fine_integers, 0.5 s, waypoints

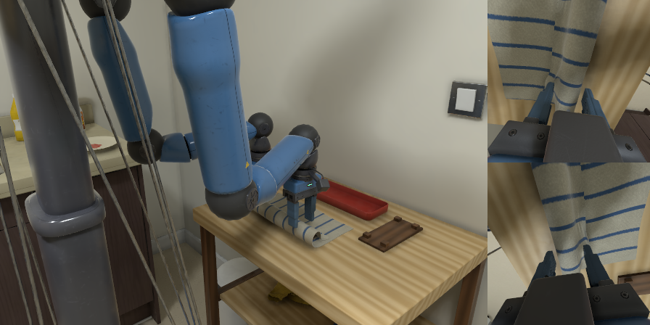R 431 -80 52, -1 0 -100, 100 0 -1, 49. L 432 97 52, 0 0 -100, -100 0 0, 49. Base. Camera -226 -747 559, 54 77 -35, 81 -59 -2
43145,-7994,5237,-22195,-22204,103,4922,43150,9670,5190,-22214,22195,11,4922,0,0,0

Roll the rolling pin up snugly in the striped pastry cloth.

43777,-8001,1898,-21807,-21816,852,4923,43779,9631,1857,-22597,22579,802,4922,0,-11,-2
